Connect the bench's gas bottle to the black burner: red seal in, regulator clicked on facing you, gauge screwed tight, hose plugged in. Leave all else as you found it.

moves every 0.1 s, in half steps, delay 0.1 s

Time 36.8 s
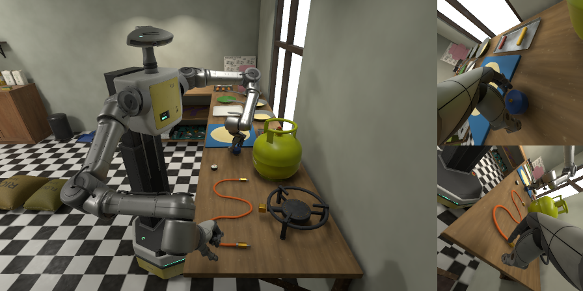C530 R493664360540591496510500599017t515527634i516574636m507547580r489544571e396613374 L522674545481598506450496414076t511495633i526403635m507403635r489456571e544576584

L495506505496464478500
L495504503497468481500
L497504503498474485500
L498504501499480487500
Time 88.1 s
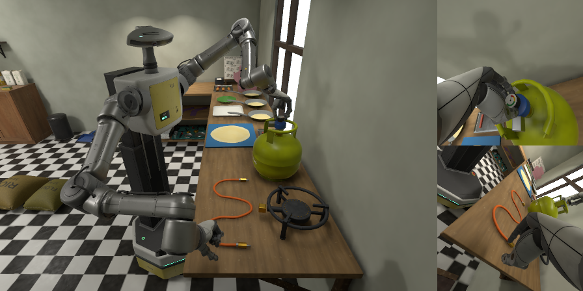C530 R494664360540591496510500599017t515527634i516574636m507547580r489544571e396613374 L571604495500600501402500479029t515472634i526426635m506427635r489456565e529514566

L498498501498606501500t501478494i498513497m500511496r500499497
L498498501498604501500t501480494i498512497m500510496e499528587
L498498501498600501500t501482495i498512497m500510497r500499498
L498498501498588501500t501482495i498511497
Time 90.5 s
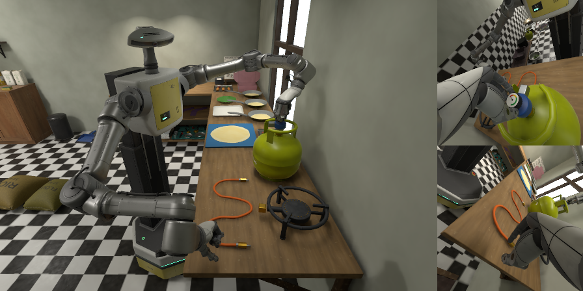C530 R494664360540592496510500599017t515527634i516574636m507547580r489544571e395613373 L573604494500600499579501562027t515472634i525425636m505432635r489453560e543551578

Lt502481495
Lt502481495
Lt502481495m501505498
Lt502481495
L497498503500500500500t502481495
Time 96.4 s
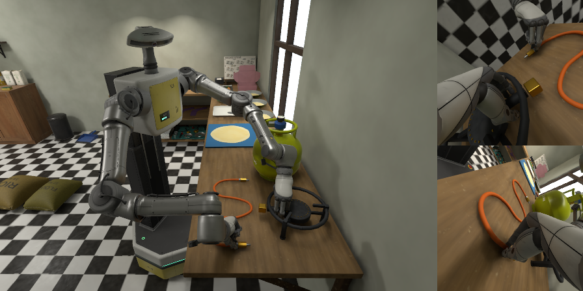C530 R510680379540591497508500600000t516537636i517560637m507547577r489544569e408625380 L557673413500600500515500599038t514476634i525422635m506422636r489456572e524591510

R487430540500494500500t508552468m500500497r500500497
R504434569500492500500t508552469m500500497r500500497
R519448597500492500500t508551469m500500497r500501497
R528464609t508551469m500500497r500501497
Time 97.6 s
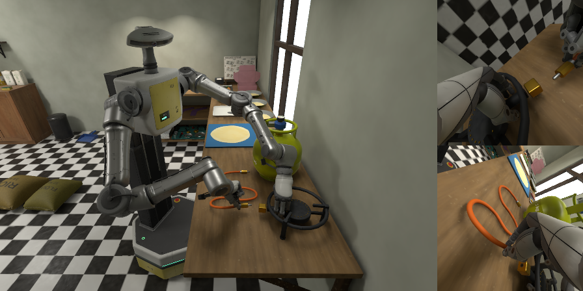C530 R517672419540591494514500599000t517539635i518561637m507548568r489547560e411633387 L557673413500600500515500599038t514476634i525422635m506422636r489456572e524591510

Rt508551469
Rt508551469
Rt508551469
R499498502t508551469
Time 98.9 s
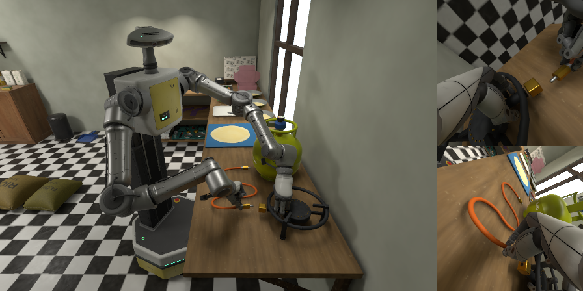C530 R518673419540591494515500599000t517540635i518562637m507548568r489547560e412633387 L557673414500600500515500599036t514475634i525423635m506423636r489456572e525590511

R521494485t508551469 L499496502500498500500t501491498i500503499m500504498r500500498
R519494491t508551469 Lt500499500i500501500m500501500r500500499
R519494497t508550469 Lt500498500m500501500
R515496500t508550469 Lt500490498i499505500m500505499r500500498
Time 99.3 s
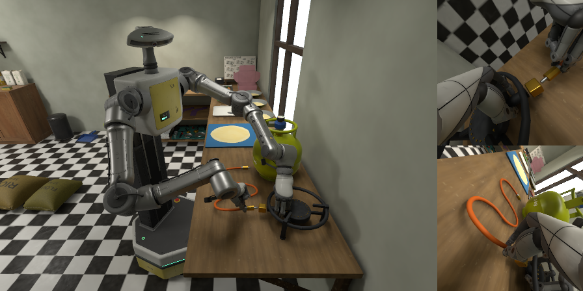C530 R523672416540591494514500599000t517540635i518562637m507548568r489547560e416632387 L557673413500600500514500599026t515469633i525426635m506427634r489456570e524590510

Rt508550469 Lt500502500i500501500m500500501r500500501
Rt508550469 Lt499505501
Rt508550469 Lt499506501m500497501
Rt508550469 Lt500502501
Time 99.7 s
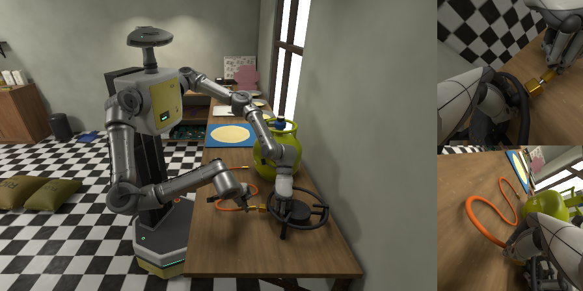C530 R524672415540591494514500599000t517540635i518562637m507548568r489547560e418632387 L557673413500600500514500599028t515472634i525427635m506427636r489457571e524590510

R503498505t508550469 Lt501497500i500502500m500504499
R502496509t508550469 L496496505498498499500t501494500i500504500m500505500
R503496511t508550469 Lt501494500m500505500
R505498512500498500500t508550469 Lt501495500i500504500m500505500
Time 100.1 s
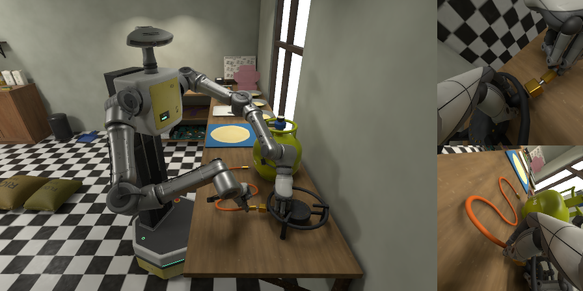C530 R524672416540591494514500599000t517540635i518562637m507548568r489547560e418632387 L557672413500600500513500599023t515469634i525429635m506430635r489456571e525590511

R508496510t508550469 L496498505t500501500i500504501m501500500
R512496503t508550469i511446464 L495498505i500501500
R517496498t508550469 L490498506t502480494i499507497m500509496r500500499
R519496499t508550469 L486498505t505462484i498516493m499518491r500500497
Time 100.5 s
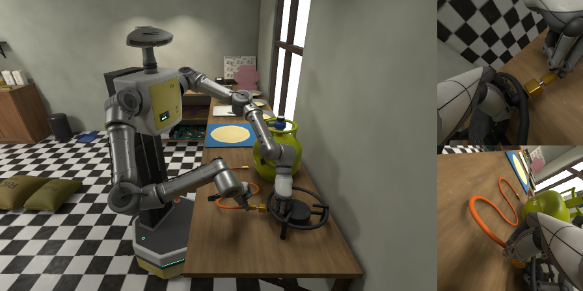C530 R525672417540592494514500599000t517540635i518562637m507548568r489547560e419632387 L557673413500600500513500599022t515470635i526432636m507431636r489456571e525590511

R519494499t508550469 L482498503t507452474i497523490m498524487
R524494496t508550469 L479498502t506454475r500500497
R528494497t508550469 L473500501t506454475i496522491m497523488r500500497
R530492496t508550469 L468500502t506455475r500500497
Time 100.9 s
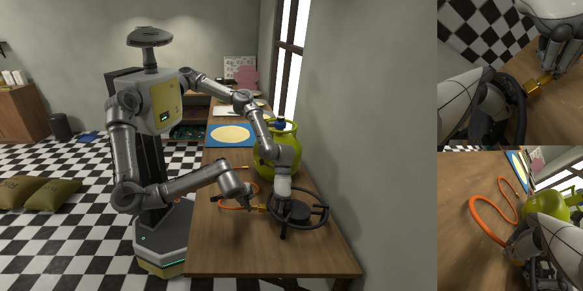C530 R527672416538592495513500599000t517540635i518562637m507548568r489547560e422631388 L556673414502600500512500599017t516465634i526432635m510432635r489456568e526589512

R533492495t507546474i510449469 L466500501t506454475r500500497
Rt506543477i509452473r500499501 Lt506455475r500499497
Rt505538481i507456477m500500501 Lt506455475r500499497
R524494494t504533485i506461482m500500502r500499502 Lt506455475r500499497
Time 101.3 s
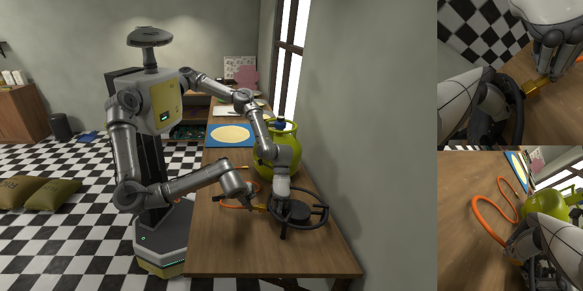C530 R528672416538592495513500599000t517540635i518563637m507548568r489547560e423631388 L555673414502600499512500599017t516465634i523432635m509432635r489456564e527588513

Rt504528488i505466485 Lt506455475r500499498
R518496495498502493500t503524491i504472489m500499503r500499502 L479498500t506455475
R507498498t502519494i502479493m500499503r500499503 L489498503t506455475r500499499
R498498499t502513496i502485495m500499503r500499503 L495496505t506455475
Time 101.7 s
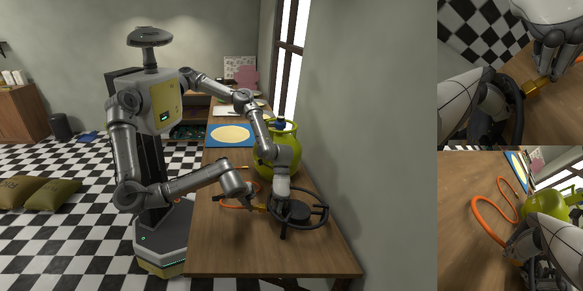C530 R528672417538592495513500599000t516539635i518561637m507548570r489546562e423631388 L555673414501600499512500599016t516465634i523432635m510432635r489455561e527588513

R492498498t502513496m500500503r500499503 L499496504t506455475
R492498498t502516496i502486496m500500503 L501496504t506455475
R494500498t502517495i502485495r500500502 Lt506455475
Rt502518495i502484495 Lt506455475
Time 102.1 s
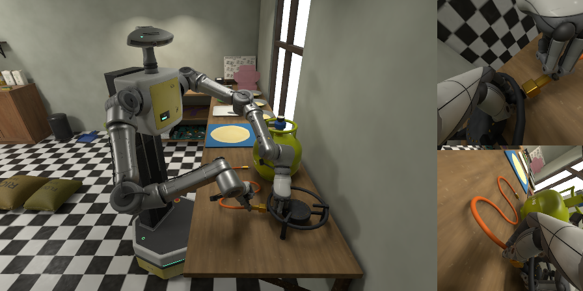C530 R527671417540591495513500599001t516537636i517559637m507547575r489544566e420632388 L556673414500600500513500599016t516464634i524432635m510432635r489454560e526590512

Rt502518494i503481494 Lt506455475
Rt502519494i503480493 Lt506455475
Rt502517494i503483494 Lt503475490i499512496m497512495
R498498499t501507497i501496498m500500502r500499501 L499494504t500501500i500501500m500501500
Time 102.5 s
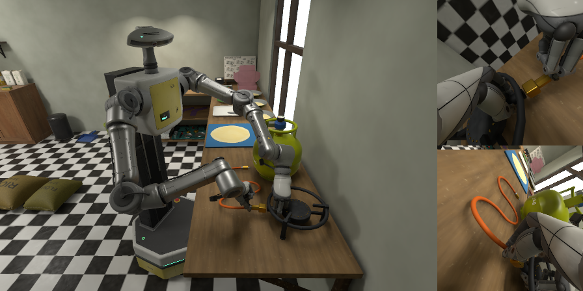C530 R527672417541591495513500599000t516537636i517559636m507547575r489544567e420632388 L556673414500600500513500599017t516465634i524432635m510432635r489454560e526590512

R498496499t499495498i499510499m500500504r500499503 Li500499500m501500500
R498496499t498491498i498519500m500500504r500499504 Lm501500500
Rt498490499i499514497 Lt500499500i500499500m500500499
Rt499494500i500508498 Lt500500499m500499500
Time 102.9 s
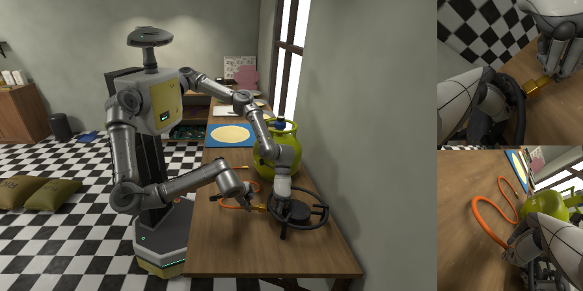C530 R527671417540591494514500599013t515531634i516572636m507547580r489543571e420632387 L556673414500600500513500599021t516468634i524431635m510430635r489454560e526589512

Ri500500499 Lt500503499i499495500m500495499r500500501
R499498504 Lt499509500i500490500m499492500r500502505
R497492503i500499501 L496488505t498509500i501491500r500503507e498492493
R491480504 L496474505t499505500i501496500r500502507
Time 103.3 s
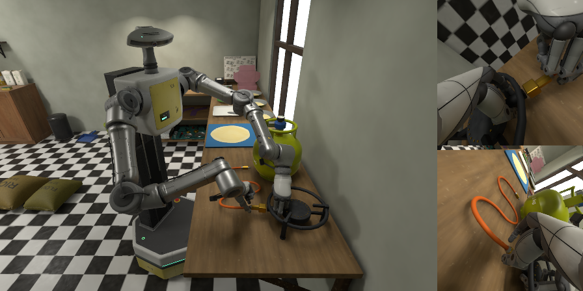C530 R527671417540591494514500599018t515527634i516575635m507547580r489543571e420632387 L556672414500600500513500599037t514475634i524422635m509422635r489456565e526588512

R484466512 L496452507t500501500i501499500m498500500r500500505
R478458527499498502500i500499500 L497430510i501501500r500500503
R481468555499496504500 L502412523i500502500r500500502
R493498587498496506500 L509400544499502502500m499500500e534424549
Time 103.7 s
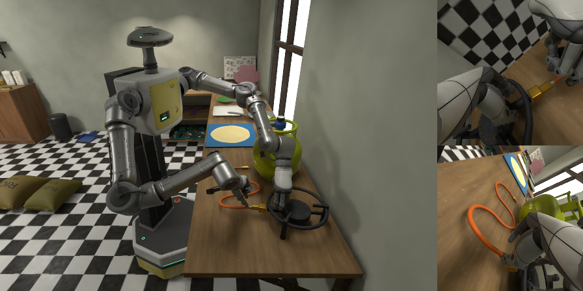C530 R523664421540592494513501599018t515527634i517575636m507547580r489543571e418630386 L556661415501600500513500599038t514476634i526421635m507422635r489457570e530581515

R501518610498494506500 L515398566501502504500r500500501e536422564
R503522617498494506500 L519402582e536430579
R500518618499494504500 L519404588501500504500e532438586
R496508619498494501500 L521402589501500504500e524442586
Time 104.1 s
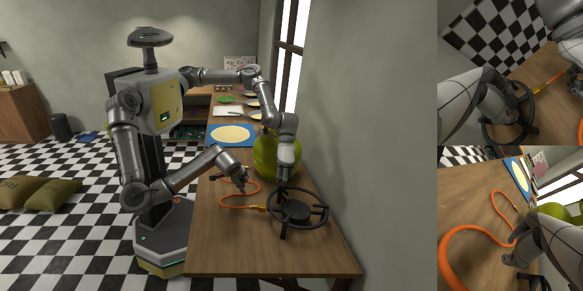C530 R523669447536593495508502600018t515527634i517575636m507547580r489543572e427637394 L560638431499600500513501599037t514476634i525423635m507422635r489457571e539558535

R491504622 L519404588501502504500e516448583
R491498622500496500500 L519404590503502505500e511454582
R488492619501494498500 L521404591503502505500e505456578
R486484619501494496500 L523404589
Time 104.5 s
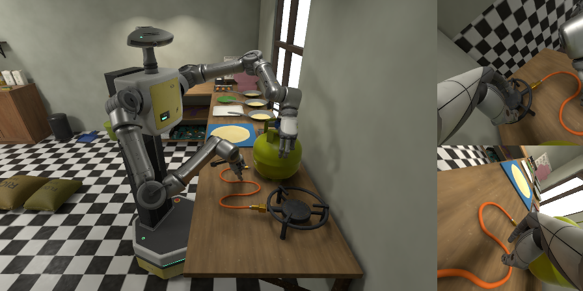C530 R522669470536593495505503600018t515527634i517575636m507547580r489543572e433642403 L564620448497600500514500599037t514476634i525423635m507422635r489457571e542549549

R482478617504496495500 L523406589501500504500
R479474613504498495500 L522408591502500507500
R483486599504498495500 L523416598e491474570
R495508578504498495500 L525428604503502505500e489478572
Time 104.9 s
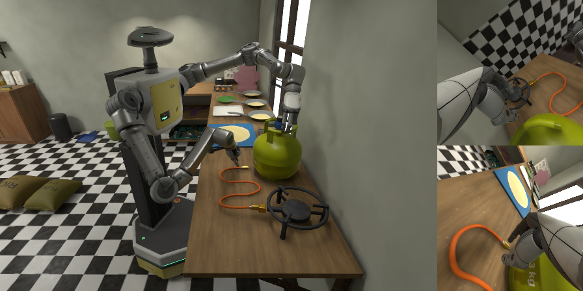C530 R518665497539592498503502600018t515527634i517575636m507547580r489543572e442649419 L570599470494600500514501599037t514476634i525423635m507422635r489457571e540538572

R505526549503498497500 L525444604503502505500e490490568
R513532522 L525462596503502505500e490500559
R509526505 L519478580501502504500e494504546
R503512497 L513488558501502504500
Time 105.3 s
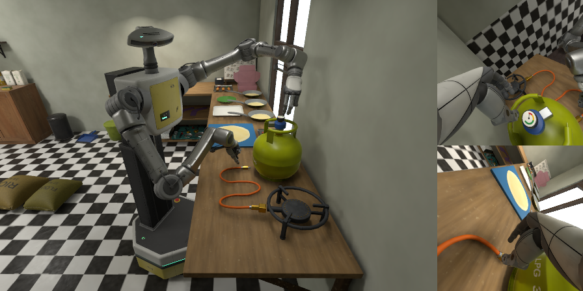C530 R521671504540591499502501600018t515527634i517575636m507547580r489543572e442651424 L575590490491600501515501599037t514476634i525423635m507422635r489457571e538536587

L507494535
L502498515
hold
hold
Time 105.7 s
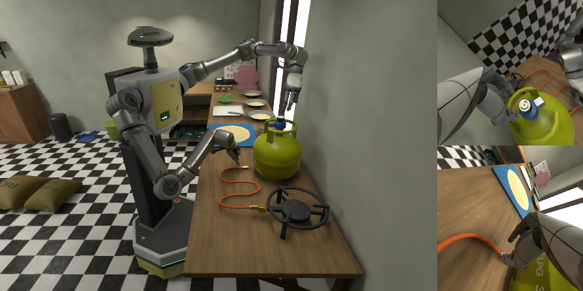C530 R521671504541591499502500600018t515527634i517575636m507547580r489543572e442651424 L576590495490599501516501599037t514476634i525423635m507422635r489457571e537537590

hold
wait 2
L495498495
R496496499
L495498495
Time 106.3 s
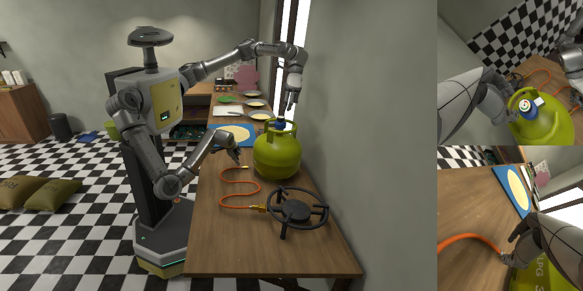C530 R521671504541591499502500600018t515527634i517575636m507547580r489543572e442651424 L576590495490599501516500599037t514476634i525423635m507422635r489457571e537537589

hold
L496498499
hold
R500504500
R504514499
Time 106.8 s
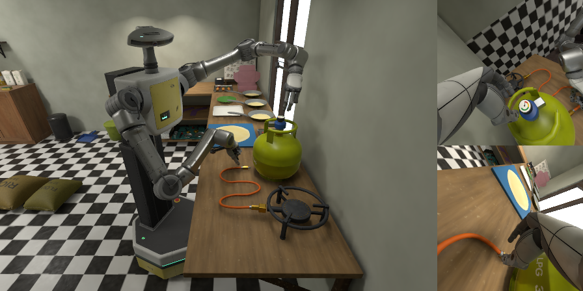C530 R521671504541591499502500600018t515527634i517575636m507547580r489543572e442651424 L576590494490599501516500599037t514476634i525423635m507422635r489457571e537537589

R510526501
R518538503e498508514
R518540503
R514534502
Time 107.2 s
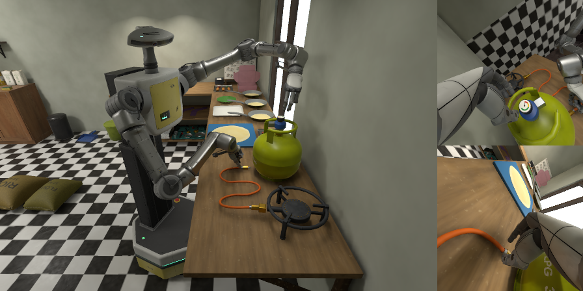C530 R524678504540592499502500600018t515527634i517575636m507547580r489543572e441652426 L576590494490599501516500599037t514476634i525423635m507422635r489457571e537537589

R508522500
hold
hold
hold
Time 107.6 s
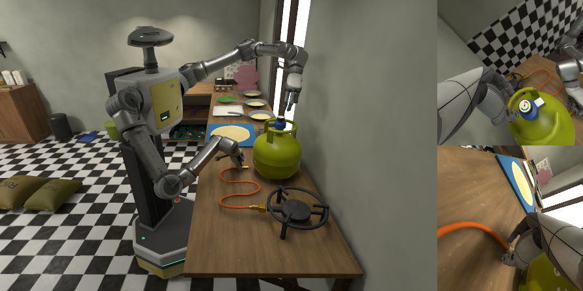C530 R526682504540591499502500600018t515527634i517575636m507547580r489543572e441653427 L576590494490599501516500599037t514476634i525423635m507422635r489457571e537537589

R499500498501498498500t501503500i500496500 L496504499t499504500i500495500m500496500
R499500496501496498500t501505500i500495500 L496512499t499508500i500492500m500492500
R499500496500496500500i500494500 L496516501t498510500i500489500m500490500
Rt501504500i500494500 L494516500t498511500i500489500m500489500
R499500498500498500500t500503500i500494500 L494522500t498510500i500491500m500491500
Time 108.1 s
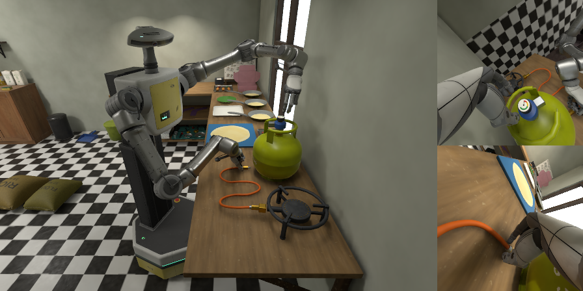C530 R526682504541591500500500600011t515531634i517570636m507547580r489543572e442652426 L576592494490599501516500599052t513483634i525415635m507414635r489457571e538538589

Rt501504500i501494500 L494528500
Rt501504500i501494500 L494532498
R496500499t501504500i501493499 L494532498e504510495
Rt501504500i501492499 L492532500
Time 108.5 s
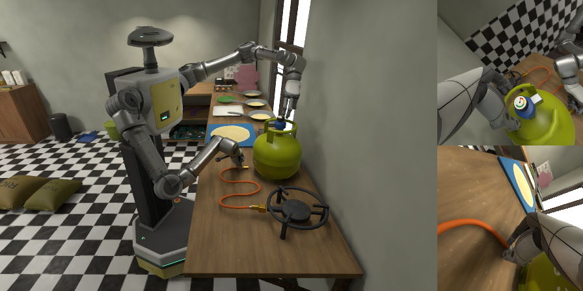C530 R526682504541591501499500600003t516536634i517563636m507547580r489543572e442652426 L575599495490599501516500599071t511493634i525406635m507406635r489457571e538541590

Rt501504500i501492499 L492532500
Rt501505500i501495499 L494532500
R496498499t501507500i500498499 L494530500
R492488498t501512497i502486496r500500499 L494526498
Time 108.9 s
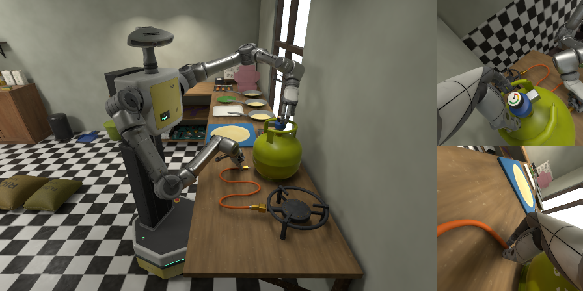C530 R526682504541591501499500600002t516537635i517562637m507547580r489543572e442652426 L574606495490599501516500599071t511493634i525406635m507406635r489457571e539544591

R486474498t503529487i506466485m500500497r500500497 L494520498
R480450499500504500500t505537481i509457478 L494516500
R473428499500510500500t504531486i507466484m500500496r500500497 L494514500500498500500
R473408499500522500500t504531487m500500497r500500497e506500510 L496508499
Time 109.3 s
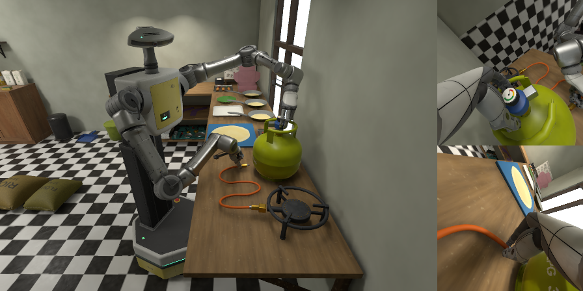C530 R523674503541591499501500600000t516538635i517561637m507547577r489543569e442652424 L574611495490599501516500599071t511493634i525406635m507406635r489457571e540546591

R475394499500534500500t505536483i508461480m500500497r500500497e511504526
R484384500500544500500t505540480i509457476m500500497r500500497e534490526
R494376498500548500500t506544476i510453472m500500497r500501497e566466516
R513374497500534500500t507548472i511450467m500500497r500501497e594430489
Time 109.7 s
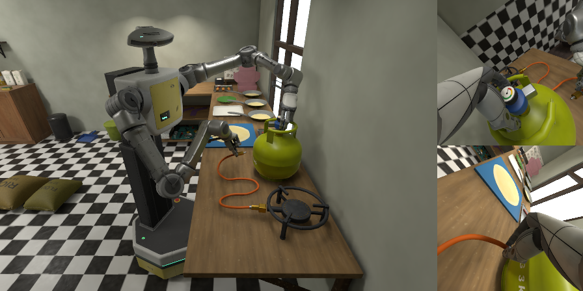C530 R519655503540591491523500597000t516538635i517560637m507547574r489543565e445651428 L574612495490599501515500599071t511493634i525406635m507406635r489457571e540546591

R531378494t508550470i512448465m500500497r500501497e601410478
R546384492500492500500t507550470m500500497
R552392492500476500500t507550470m500501497r500501498
R552404494500470500500t507550470r500502499
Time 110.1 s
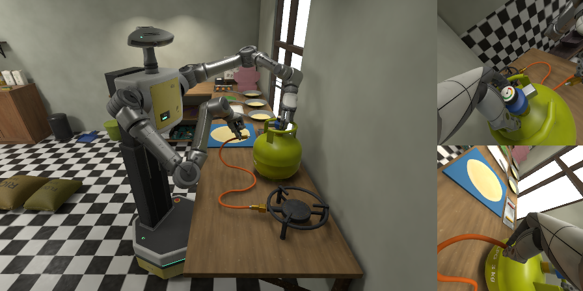C530 R525629502538591486535500594000t516538635i517561637m507547570r489544562e464635426 L574612495490599501515500599071t511493634i525406635m507406635r489457571e540546591

R548420492500472500500t507550470
R541450493500482500500t507550470 L496498501
R535476493501492498500t507550470
R520490495t507550470
